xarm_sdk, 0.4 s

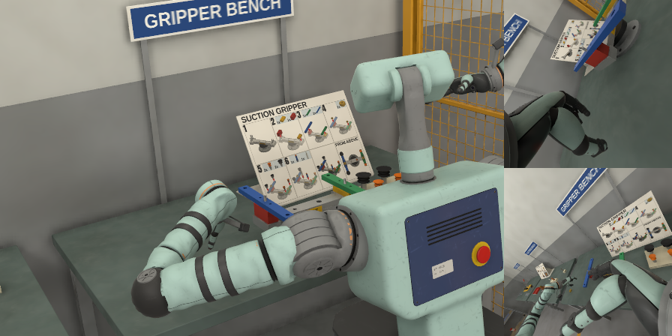R 288 -287 412, -19 97 -12, 93 14 -34, 81, tips 13 -10 103, 18 89 104, 3 89 105. L 511 239 107, 32 16 -93, -79 59 -16, 31, tips 13 -9 104, 12 -69 105, 5 -37 62. Base. Camera -855 833 845, 83 -43 -36, -49 -87 -7
right.set_servo_cartesian([287.7, -286.9, 412.0, -109.7, -69.0, 29.7])
right.set_gripper_position(850)
right.move_thumb(12.7, -10.3, 103.3)
right.move_index(17.8, 89.0, 104.3)
right.move_middle(3.4, 89.5, 105.3)
left.set_servo_cartesian([510.9, 239.5, 107.2, -170.1, 18.4, -123.9])
left.set_gripper_position(331)
left.move_thumb(12.5, -9.2, 104.2)
left.move_index(12.5, -69.3, 105.4)
left.move_middle(5.3, -37.0, 62.1)
base.move(0.0, 0.0, 0.0)

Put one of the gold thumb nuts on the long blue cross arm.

right.set_servo_cartesian([287.8, -286.8, 412.0, -109.9, -69.0, 29.9])
right.move_thumb(12.6, -10.2, 103.3)
left.set_servo_cartesian([500.4, 294.9, 87.7, -172.0, 11.4, -109.2])
left.move_thumb(12.6, -9.0, 104.2)
left.move_index(12.8, -69.1, 105.3)
left.move_middle(5.3, -36.6, 61.6)
base.move(-0.1, -0.1, 0.0)
